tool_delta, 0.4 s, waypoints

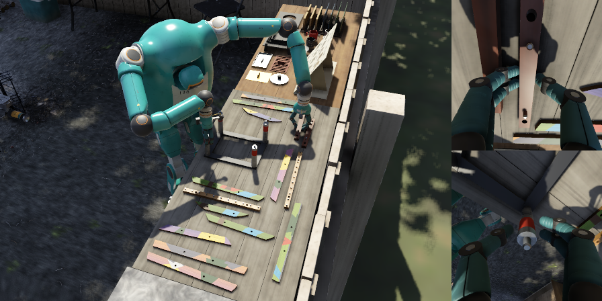R -122 1303 1458, -3 100 -1, 30 0 -95, 40, tips 0 -29 145, 12 27 146, -12 28 147. L 354 1397 1655, 0 100 0, -96 0 29, 21, tips 0 20 146, 12 -18 148, -12 -18 148. Base. Camera 2134, -2 69 73, 100 2 0

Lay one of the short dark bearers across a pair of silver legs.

R500500493500500500494t500503500i500497500m500497500 L500501493500500499482t500466481i500525487m500526487 B500500500
